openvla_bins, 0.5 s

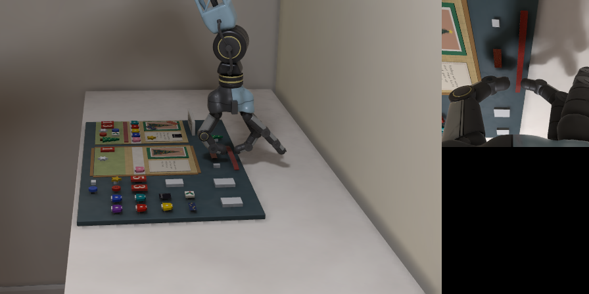R 24 13 1850, 0 94 35, 99 -5 13, 19, tips 0 -22 158, 30 123 159, 0 20 160, -30 124 157. Camera 1542, 3 -94 -34

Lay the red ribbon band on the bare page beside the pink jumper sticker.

134 131 131 127 127 129 32 128 128 128 128 128 128 128 128 128 128 128 128
